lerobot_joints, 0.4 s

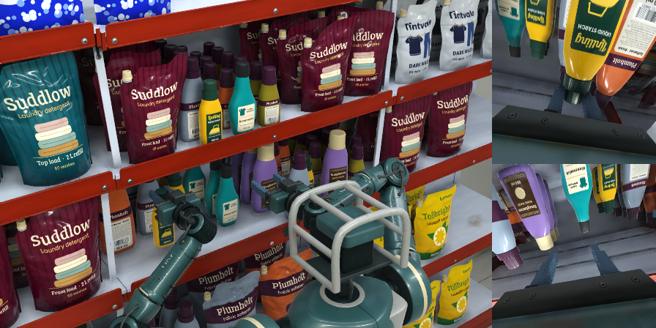R joints 129 31 -84 131 43 -101 93, 427 -72 1235, 100 1 0, -1 100 1, 64. L joints 81 38 -42 121 20 -87 50, 546 189 1228, 100 2 -1, -2 100 0, 31. Torso joints 284. Base. Camera -830 854 2121, 73 -50 -47, -56 -83 0
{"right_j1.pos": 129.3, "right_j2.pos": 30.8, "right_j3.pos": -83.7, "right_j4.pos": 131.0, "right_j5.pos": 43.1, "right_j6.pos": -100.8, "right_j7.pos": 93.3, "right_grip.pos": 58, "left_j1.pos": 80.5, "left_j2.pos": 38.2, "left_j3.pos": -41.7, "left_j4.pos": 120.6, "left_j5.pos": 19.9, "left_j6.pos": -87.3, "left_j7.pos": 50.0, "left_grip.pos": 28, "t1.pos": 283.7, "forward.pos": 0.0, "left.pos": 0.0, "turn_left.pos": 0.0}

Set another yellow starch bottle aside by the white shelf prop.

{"right_j1.pos": 129.3, "right_j2.pos": 9.5, "right_j3.pos": -85.9, "right_j4.pos": 114.9, "right_j5.pos": 41.1, "right_j6.pos": -102.9, "right_j7.pos": 97.4, "right_grip.pos": 58, "left_j1.pos": 74.1, "left_j2.pos": 53.5, "left_j3.pos": -31.7, "left_j4.pos": 124.5, "left_j5.pos": 30.1, "left_j6.pos": -79.6, "left_j7.pos": 47.0, "left_grip.pos": 0, "t1.pos": 283.3, "forward.pos": 0.0, "left.pos": -0.1, "turn_left.pos": 0.0}
